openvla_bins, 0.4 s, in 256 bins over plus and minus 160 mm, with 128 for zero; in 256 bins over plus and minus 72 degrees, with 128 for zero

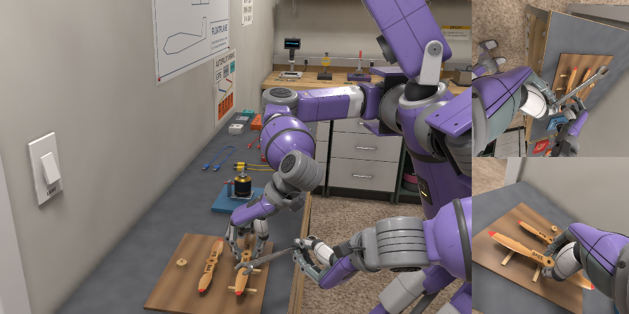R 25 210 948, -1 94 33, -98 -6 17, 18, tips 15 31 124, 25 64 127, 7 64 125, -10 38 59. L 119 167 800, -53 -30 79, 1 -94 -35, 0, tips 16 -40 124, 24 -54 125, 6 -53 124, -10 -38 58. Base. Camera 583, 1 -94 -35

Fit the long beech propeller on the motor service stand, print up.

128 60 119 129 132 129 8 128 128 128 128 128 128 128 128 128 128 128 128 128 128 128 128 128 128 0 128 128 128 128 128 128 128 128 128 128 128 128 128 128 128
